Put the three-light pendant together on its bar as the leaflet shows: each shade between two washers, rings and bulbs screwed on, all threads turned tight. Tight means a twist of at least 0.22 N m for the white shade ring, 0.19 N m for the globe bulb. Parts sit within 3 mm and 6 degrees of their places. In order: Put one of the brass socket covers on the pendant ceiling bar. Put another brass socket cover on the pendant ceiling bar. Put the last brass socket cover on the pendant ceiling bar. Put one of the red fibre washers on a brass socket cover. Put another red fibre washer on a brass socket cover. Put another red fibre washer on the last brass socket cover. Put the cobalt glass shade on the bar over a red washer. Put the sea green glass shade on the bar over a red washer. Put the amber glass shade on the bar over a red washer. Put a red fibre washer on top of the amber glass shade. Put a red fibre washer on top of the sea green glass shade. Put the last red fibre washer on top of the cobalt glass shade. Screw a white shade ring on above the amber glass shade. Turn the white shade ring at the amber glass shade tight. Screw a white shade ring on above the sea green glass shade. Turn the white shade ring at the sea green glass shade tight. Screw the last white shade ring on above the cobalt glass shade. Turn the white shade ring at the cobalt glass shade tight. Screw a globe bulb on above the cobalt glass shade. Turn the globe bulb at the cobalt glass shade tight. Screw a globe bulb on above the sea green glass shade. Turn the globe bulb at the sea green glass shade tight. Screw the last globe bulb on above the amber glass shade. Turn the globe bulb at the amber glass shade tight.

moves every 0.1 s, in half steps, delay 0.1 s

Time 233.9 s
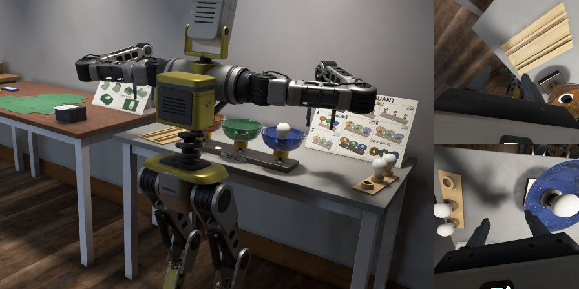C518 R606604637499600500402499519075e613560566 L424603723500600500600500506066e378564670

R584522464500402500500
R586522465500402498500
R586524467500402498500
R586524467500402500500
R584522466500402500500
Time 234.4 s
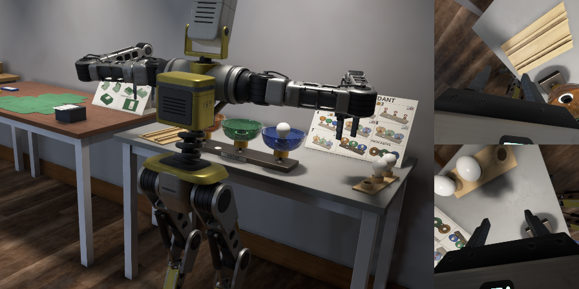C518 R629611628500600500424500435075e610561558 L424603723500600500600500506066e378564670

R584522466500402498500
R586522465500402498500
R582522466500406498500
R564518475500426500500
R543510484500450500500e506498511
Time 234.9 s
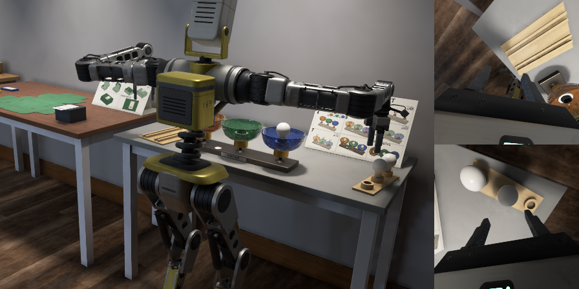C518 R652617618500600500504500400075e611562559 L424603723500600500600500506066e378564670

R519504493500476498500e502496502
R504500499500492498500e500496498
hold
hold
R500522502
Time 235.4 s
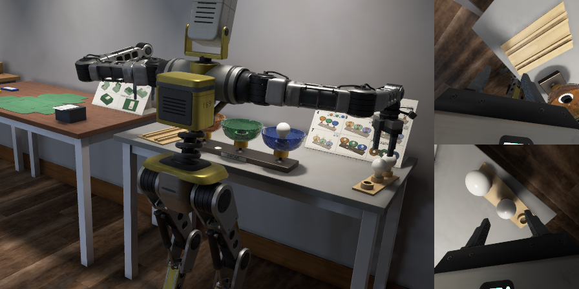C518 R658618616500600500527500404075e611562560 L424603723500600500600500506066e378564670

R500544500
R500554500
R500552500
R500546500
R500538500
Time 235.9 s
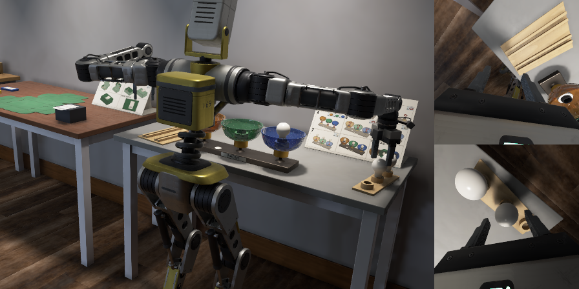C518 R658629616500600500527500404075e612564561 L424603723500600500600500506066e378564670

R500522500
hold
hold
R500498500500500500476
hold
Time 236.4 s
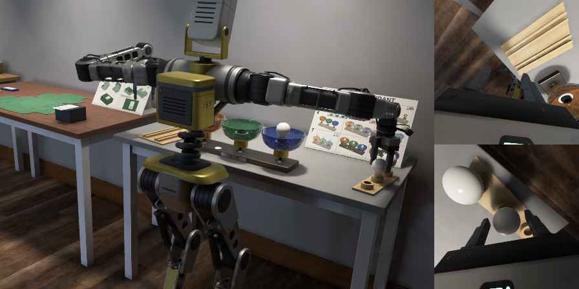C518 R658634616500600500527500404075e612565562 L424603723500600500600500506066e378564670

R500500500
hold
hold
R500500500500500500496
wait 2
R500472502500500500504
R493446507500496500500
R467440529500482500500
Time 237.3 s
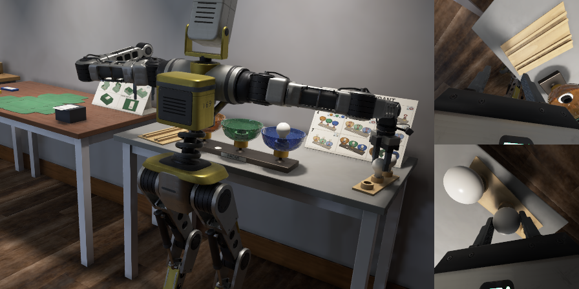C518 R658632616500600500527500404054e612564562 L424603723500600500600500506066e378564670

R441452554500468500500
R427460570500464500500
R422468573500464502500
R422470575500464502500
R422472575500464500500e512494540
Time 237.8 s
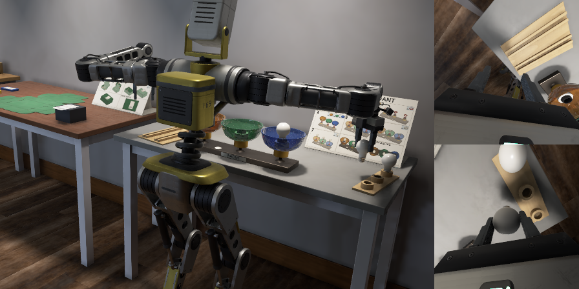C518 R643619630500600500551500414054e613563564 L424603723500600500600500506066e378564670

R420474573500464500500e511494548
R420474573500466502500e511494558
R420474573500466502500
R422472573500464500500
R420474573500464500500
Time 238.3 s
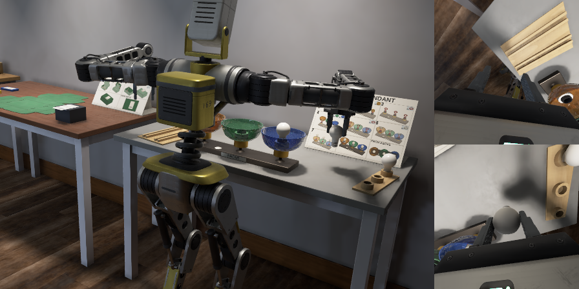C518 R621612650500600500576500435054e616562579 L424603723500600500600500506066e378564670

R418474573500464500500
R416472570502464500500
R415472566502464500500
R412472559500462502500
R409472555500462502500e480484576
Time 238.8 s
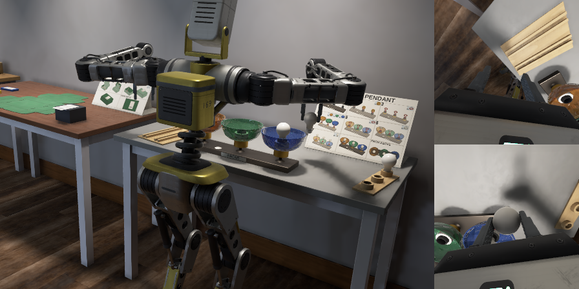C518 R599604669500600500594500465054e615560600 L424603723500600500600500506066e378564670

R405472550500462500500e474478577
R403472542500460500500
R398472531500460500500
R395472523502460500500
R394474508502460500500
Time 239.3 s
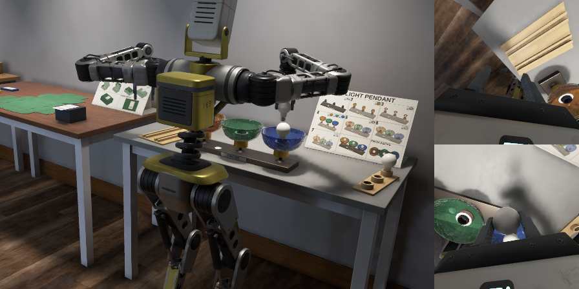C518 R573597682500600499600500501054e608556620 L424603723500600500600500506066e378564670

R392476494500462502500
R394482482500462502500
R397494472500460500500
R409524472500456500500
R425550476500454502500
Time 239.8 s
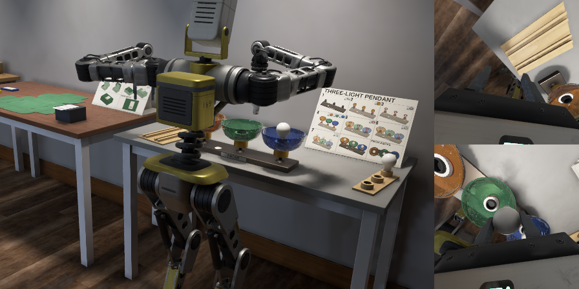C518 R544592680500600500593499538054e598552634 L424603723500600500600500506066e378564670

R456556485500464502500
R483546493500478500500
R496526497
R500508500500498500500
hold
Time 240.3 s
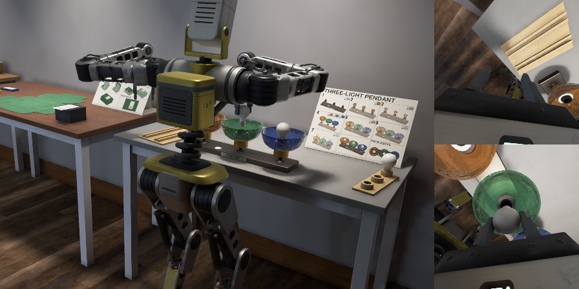C518 R533603676500600500579500561054e594559639 L424603723500600500600500506066e378564670

hold
R500514500500500500506
R500526500
R500528500
R500524500
R498520500
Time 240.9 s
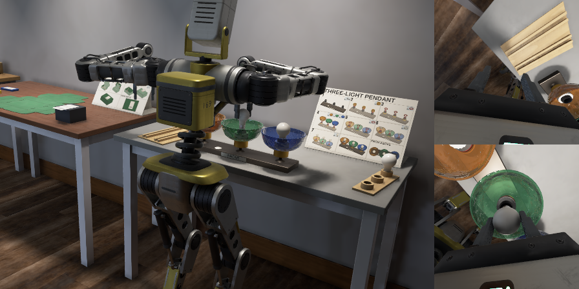C518 R533607676500600500579500561054e594561639 L424603723500600500600500506066e378564670

R500514500
R500508500
hold
hold
R502502500500548500500
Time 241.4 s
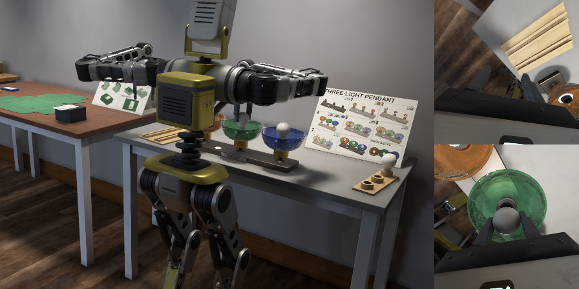C518 R533610676500600500579500561054e594563639 L424603723500600500600500506066e378564670

R502502500500596500500
R502502502500614500500e498496502
R502502502500614500500
R502502502500614500500
R502502502500616500500
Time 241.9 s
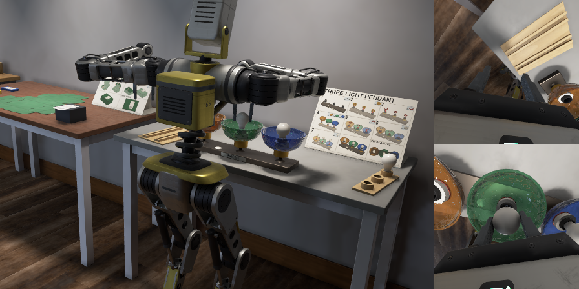C518 R533610676500600500598500479054e594562639 L424603723500600500600500506066e378564670

R502502502500616500500
R502502502500616500500
R502502502500616500500
R502502502500614500500
R502502502500614500500e500494500
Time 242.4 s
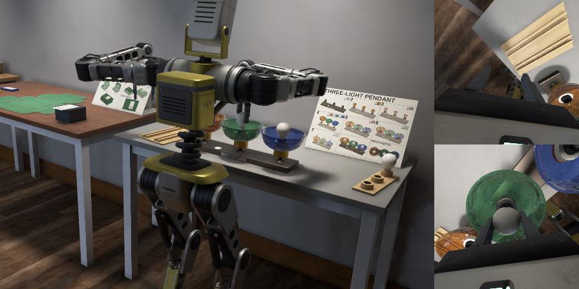C518 R533611676500600500529500404054e594562639 L424603723500600500600500506066e378564670

R502502500500616500500
R502502500500616500500
R502502502500616500500
R502502502500616500500
R502502502500614500500
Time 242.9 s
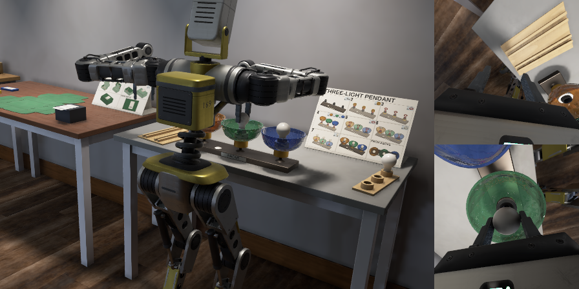C518 R533611676500600500430499429054e595562638 L424603723500600500600500506066e378564670

R502502500500614500500
R502502500500616500500
R502502500500616500500
R502502500500616500500
R502502500500616500500
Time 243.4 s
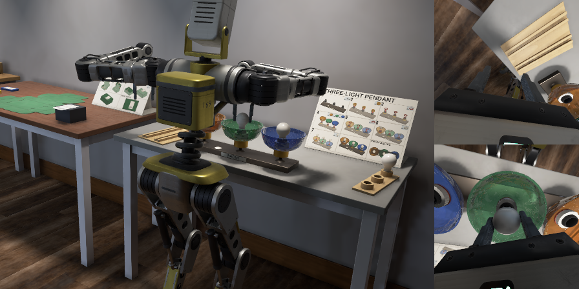C518 R533611676500600500404499527054e595562638 L424603723500600500600500506066e378564670

R502502500500614500500
R502502500500614500500
R502502500500616500500
R502502500500616500500e498494502
R502502500500608500500
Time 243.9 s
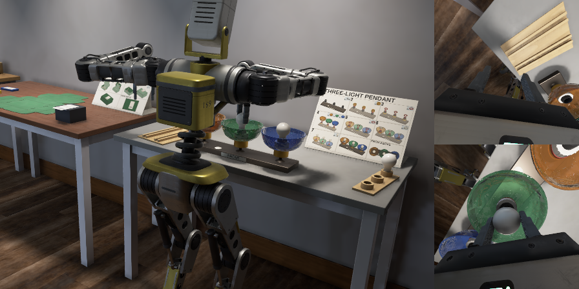C518 R533611676500600500477500597054e595562639 L424603723500600500600500506066e378564670

R502502500500568500500
hold
R502502500500504500500
hold
R502502500500500500511
hold
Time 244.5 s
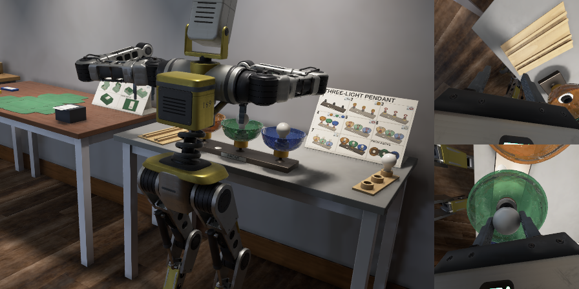C518 R533611676500600500517500598054e595561639 L424603723500600500600500506066e378564670

hold
hold
R500498500500492500500
R500500500500450500500
R500500500500406500500
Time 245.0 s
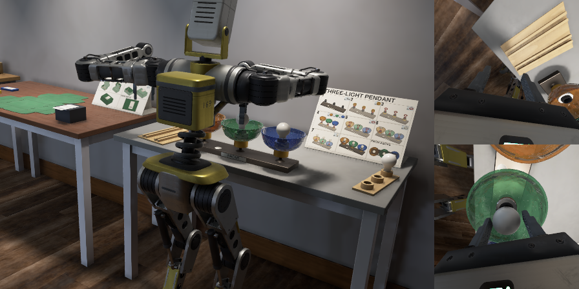C518 R533611676500600500515500599065e595561638 L424603723500600500600500506066e378564670

R500500500500386500500
R500500500500382500500
R500500500500382500500
R500500500500380500500
R500500500500380500500
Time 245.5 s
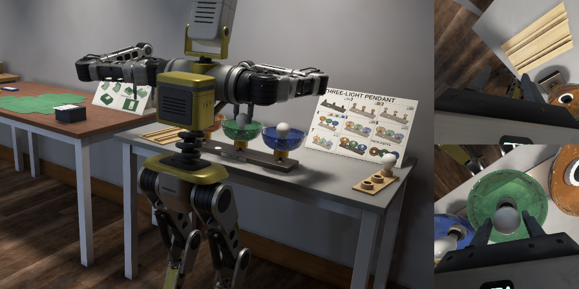C518 R533611676500600500425500566065e595562638 L424603723500600500600500506066e378564670

R500500502500382500500
R500500502500382500500
R500500500500380500500
R500500498500380500500
R500500500500382500500
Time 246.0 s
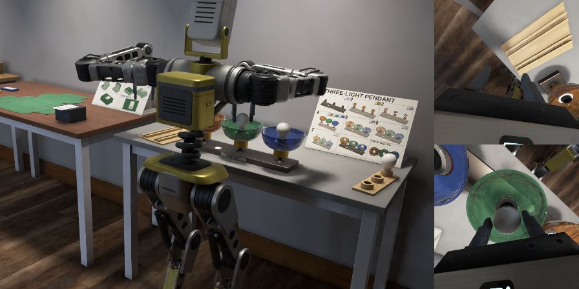C518 R533611676500600500407500462065e594562639 L424603723500600500600500506066e378564670

R500500500500382500500
R500500500500380500500
R500500500500380500500
R500500500500382500500
R500500500498382500500
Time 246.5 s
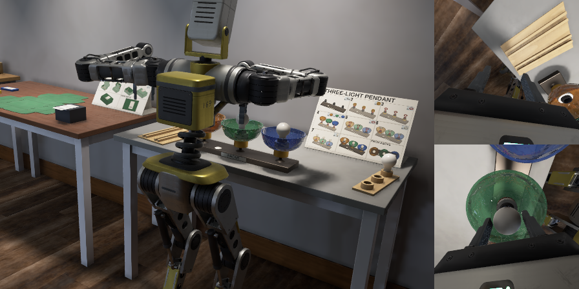C518 R533611676500600500493500400065e594562639 L424603723500600500600500506066e378564670

R500500500498382500500
R500500500500382500500
R500500500500380500500
R500498500500380500500
R500498500500390500486
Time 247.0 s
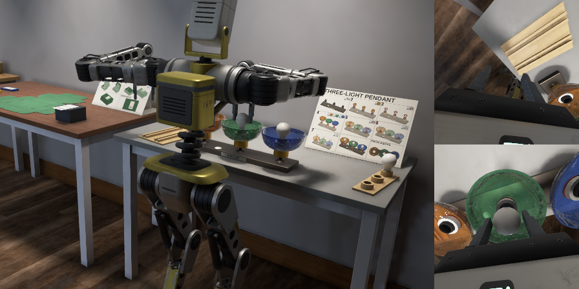C518 R533611676501600500586499449065e594562639 L424603723500600500600500506066e378564670

R502500500500430500500
hold
hold
R502502500500508500496
R502502500500550500500
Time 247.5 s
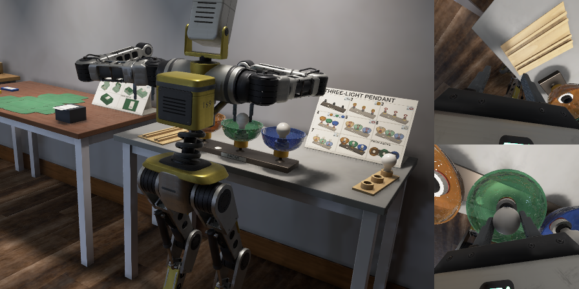C518 R533611676500600500600500501054e594562639 L424603723500600500600500506066e378564670

R502502500500596500500
R502502500500616500500
R500502500500620500500
R500502500500620500500
R500502500500620500500
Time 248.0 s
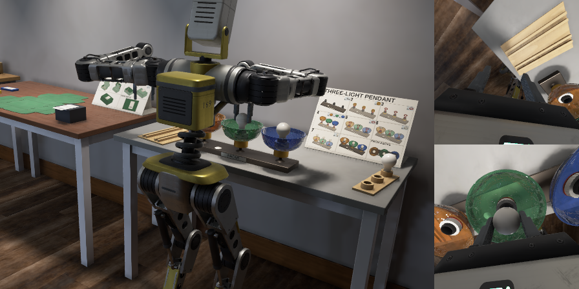C518 R533611676501600500570499429054e594563639 L424603723500600500600500506066e378564670

R500502500500620500500e500494500
R500502500500618500500
R500502500500618500500
R500502502500620500500
R500502502500620500500
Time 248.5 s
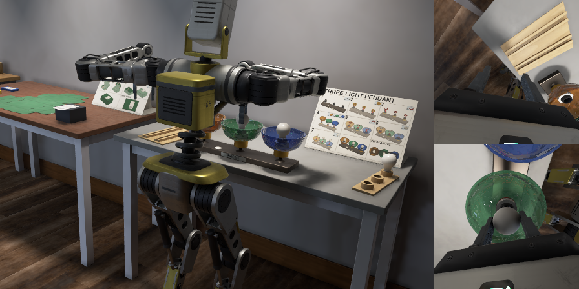C518 R533611676500600499467499406054e594562639 L424603723500600500600500506066e378564670

R500502502500618500500
R500502502500618500500
R500502502500620500500
R499502504500620500500
R501502504500620500500
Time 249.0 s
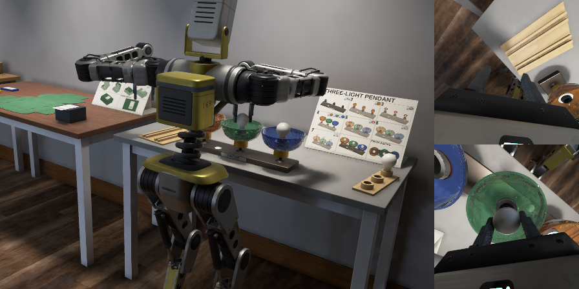C518 R533611676499600499403499476054e595562639 L424603723500600500600500506066e378564670

R501502504502620498500
R501502504502620498500
R502502502500618500500
R502502502500618500500
R504502503500620500500
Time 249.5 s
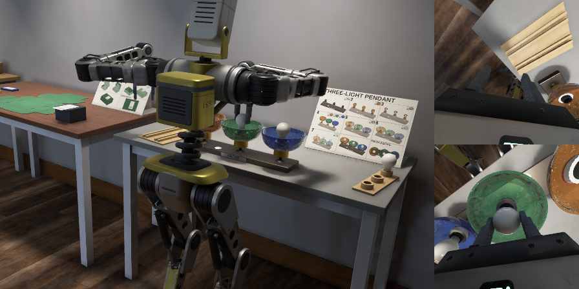C518 R533611676499600500445499583054e595562638 L424603723500600500600500506066e378564670

R504502503500612498500e502490500
R504502503500570498500 Le498498498
R504502503500526500500
hold
hold
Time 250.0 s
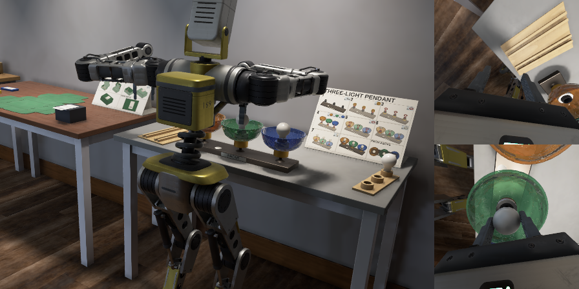C518 R533612676499600501517499599054e595561638 L424603723500600500600500506066e378564670

R504500501500500498511
hold
hold
R500500500
R500500500500490500500
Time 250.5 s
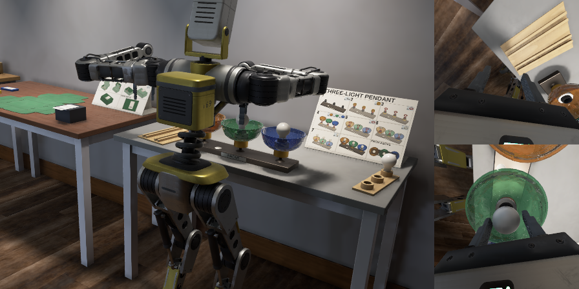C518 R533612676500600501518499598065e595561638 L424603723500600500600500506066e378564670

R500500500500450500500
R500500500500406500500
R498500500500386500500
R500500500500382500500
R500500500500380500500
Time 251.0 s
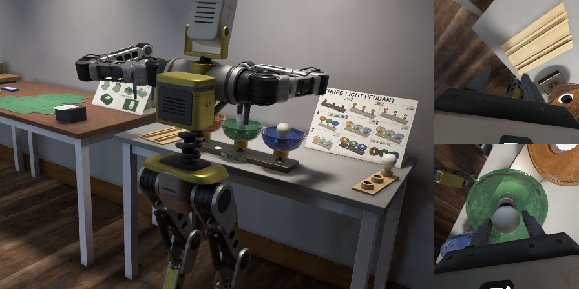C518 R533612676500600501461499592065e595561638 L424603723500600500600500506066e378564670

R500500500500380500500
R500500500500382500500
R500500500500382500500
R500500500500380500500
R498500500500380500500
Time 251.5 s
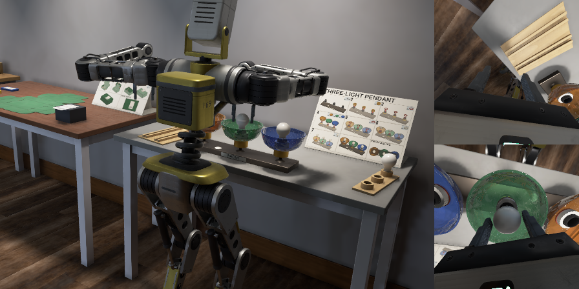C518 R533612676499600500401499517065e595562638 L424603723500600500600500506066e378564670

R498500500500382500500
R500500500500382500500
R502500500500382500500
R500500500500380500500
R500500500500380500500
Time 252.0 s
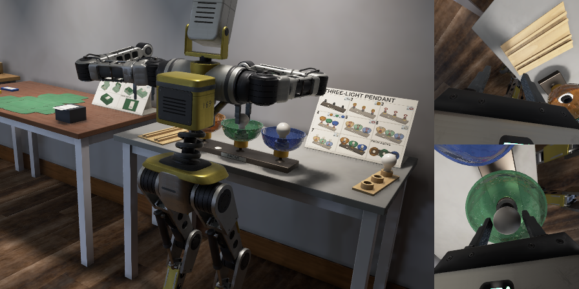C518 R533612676500600499451499413065e594562639 L424603723500600500600500506066e378564670

R500500500500382500500
R500500500500382500500
R500500500500380500500
R500500500500380500500
R500500500500382500500
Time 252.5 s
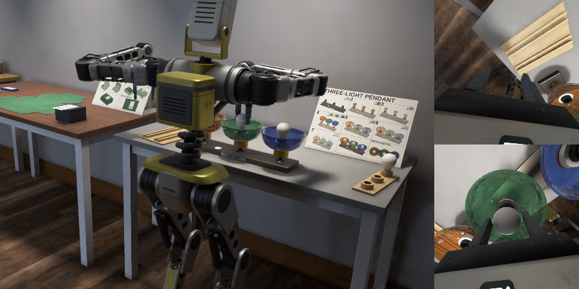C518 R533612676501600500556500417065e594562639 L424603723500600500600500506066e378564670

R500500500498382500500
R500500500498390500486
R500500500500430500500
hold
R502500500500496500500
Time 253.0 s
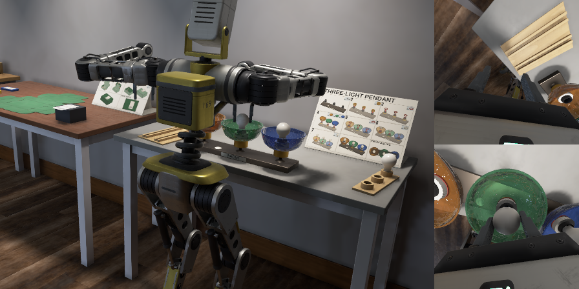C518 R533612676501600500600499496054e594562639 L424603723500600500600500506066e378564670

R502500500500508500500
R502500500500550500496
R502500500500594500500
R500500500500616500500
R500500500500620500500
